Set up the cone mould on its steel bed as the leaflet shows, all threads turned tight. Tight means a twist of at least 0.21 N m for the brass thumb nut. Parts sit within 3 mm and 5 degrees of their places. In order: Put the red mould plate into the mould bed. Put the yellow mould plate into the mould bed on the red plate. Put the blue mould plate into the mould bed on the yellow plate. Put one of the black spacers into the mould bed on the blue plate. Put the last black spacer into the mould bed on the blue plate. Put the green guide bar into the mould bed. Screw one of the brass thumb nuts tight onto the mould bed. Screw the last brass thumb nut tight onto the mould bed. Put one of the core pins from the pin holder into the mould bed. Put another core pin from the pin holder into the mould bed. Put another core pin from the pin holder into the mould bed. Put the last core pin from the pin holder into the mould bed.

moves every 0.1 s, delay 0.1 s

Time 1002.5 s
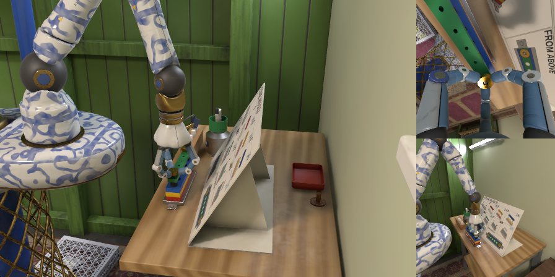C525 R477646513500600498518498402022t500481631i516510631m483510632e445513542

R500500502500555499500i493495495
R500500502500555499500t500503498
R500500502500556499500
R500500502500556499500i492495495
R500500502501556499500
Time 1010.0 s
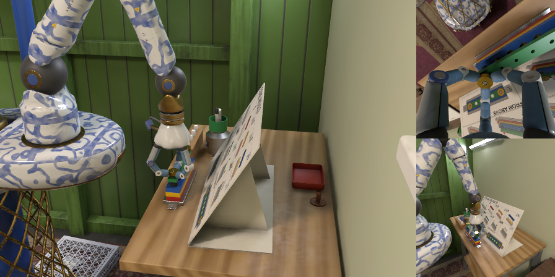C525 R478646513500600498600500508022t500480632i516510632m484509633e442510521

R499499502500556499500
R499499502501557499500
R499499502501556499500
R499499502500556499500
R500500502500556499500
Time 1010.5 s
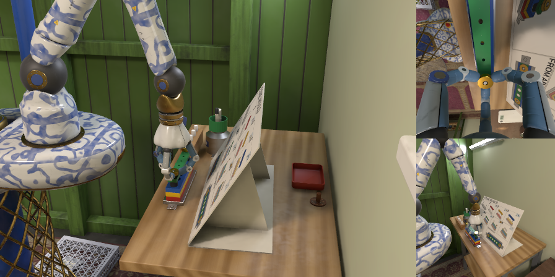C525 R477646513500600499556499417022t500480632i516510633m484509633e443511529

R500500502500555499500
R500499502500555499500
R500499502500556499500m510494493
R500500502500556499500
R500500502501557499500i491495494
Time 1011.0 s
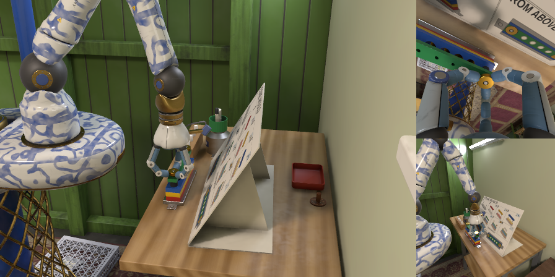C525 R477646513500600498457498410022t500481632i517510633m484510633e445513538

R501499502501556499500t500504498m509493493
R501499502500556499500i490495494
R501500502500556500500
R500500501500556500500
R501499501500555499500t500503498i492497495m507495495
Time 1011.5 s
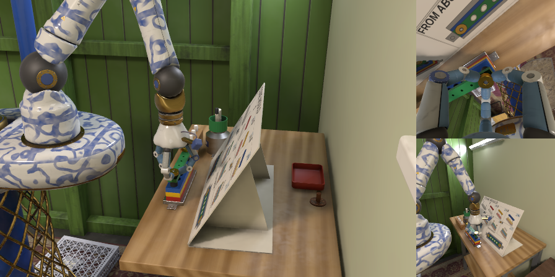C525 R477646513500600498400500492022t500481632i517510633m485509633e447516548

R500500501500555499500t500501500i497499499m502498499
R500500501501552499500t500499500i500501500m500501500e505512524
R501500501500533500500i501501500m499501500
R500500501t500498500i501501500m498501500
R500500500500502500500t500498499i501501499m497501499
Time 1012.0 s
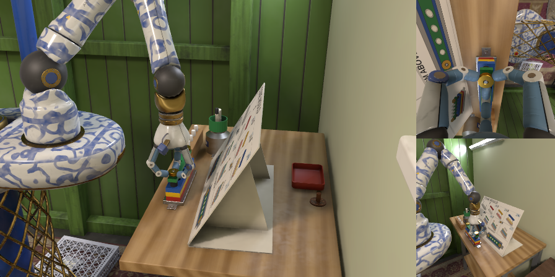C525 R477646513500600498426502567026t500479633i519511634m484510633e448521557

Rt500496499i502502499m496502500
Rt500498499i503502499
R499500500500496500500t500499500i502501500
R499500500500476501500m498501500
R500500500500455501500t500500501
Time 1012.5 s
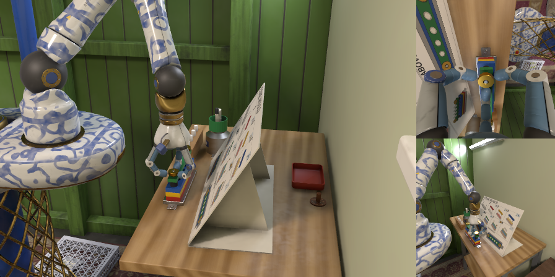C525 R477646513500600498425502566033t500475632i522513633m480512633e448520557

R500500500500445501500
R500499500499444501500i499500500
R500499500499444501500
R500500500500445501500
R500500499500444501500
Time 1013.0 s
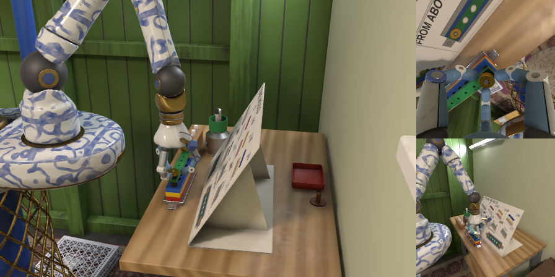C525 R477646513500600498406499467034t500475633i521513633m479513633e446515545

R500499499500444501500
R499499500500444501500
R500500500500444501500
R500500500500444501500
R500499500500445501500
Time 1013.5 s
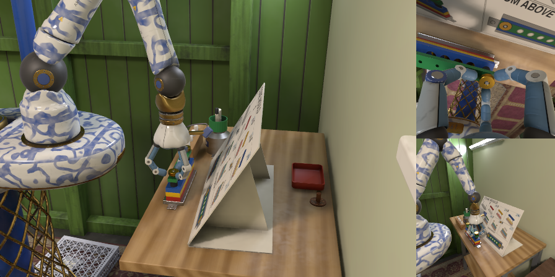C525 R477646513500600498471498404034t500475633i521513633m479513633e445512537

R500500500500444501500
R500500500500444501500
R500500500500444501500
R499500499500444501500
R499500500500445501500
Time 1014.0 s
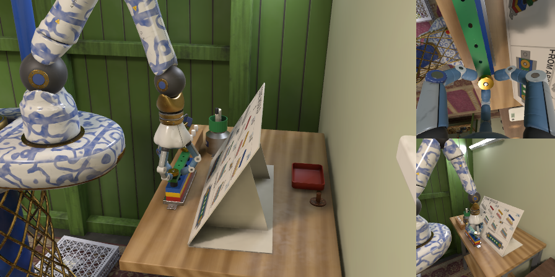C525 R477646513500600498576498435034t500475633i521513633m479513633e443510526

R500499500500445501500
R500499500500444501500
R500500500499444502500
R500500500499444502500
R500500500500444501500
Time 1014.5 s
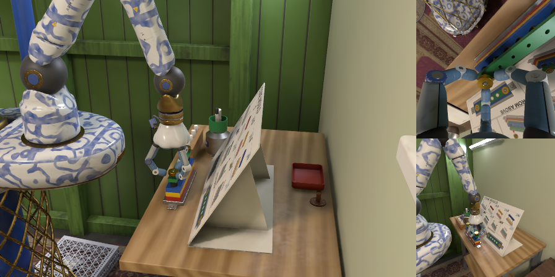C525 R477646513500600498594501533034t500475633i521513633m479513633e441510519

R500500499500444501500
R499500499500444501500
R500500500500445502500
R500500500500444502500
R500500500500444501500
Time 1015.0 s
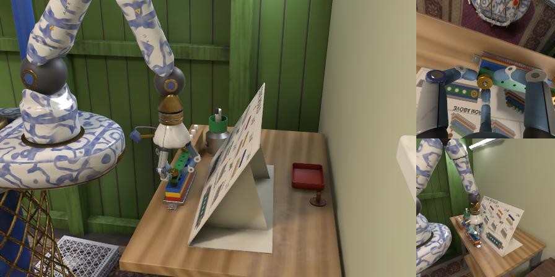C525 R477646513500600498519502598034t500475633i521513633m479513633e440511510

R499500500500444501500
R499500500500445501500
R500500500500444501500
R500500500500444501500
R500500500500444501500
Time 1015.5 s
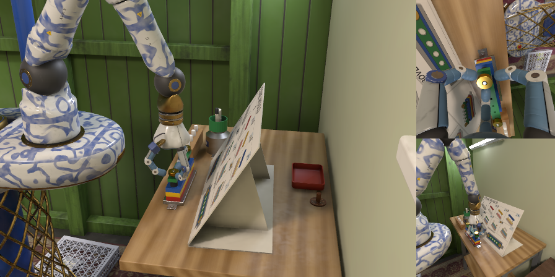C525 R477646513500600498425501566034t500475633i521513633m479513633e438513501

R499500500500444502500
R500500500500444501500t500503500i498498500m502498500
R500500500500444501500t500508500i493495500m507495500
R499500500500447501500t500501499i499499499m501499499
R500500500500468501500t500502498i496498497m504498497e497508484
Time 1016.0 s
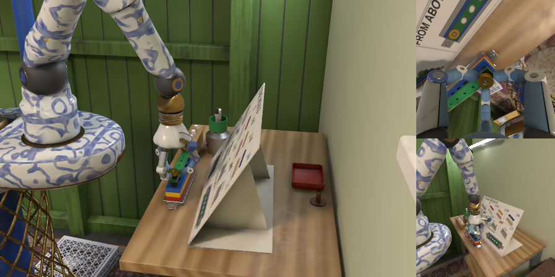C525 R477646513500600498405499468026t500479633i518511633m482510633e436516491

Rt500504496i494496495m505497495
R500500500500498500500
Rt500503499i496497498m503498499
Rt500502499i497497498
hold
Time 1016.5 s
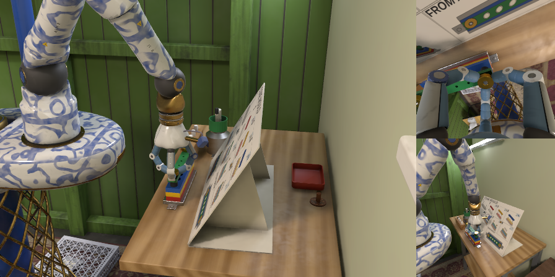C525 R477646513500600498413499450024t500479631i517510631m484509631e436518489

hold
R500500500500524499500
R500500500500547499500
R500499501500555499500
R500499500500556499500t500504498i495498497m503498497
R500500500500556499500i494497497m504497497
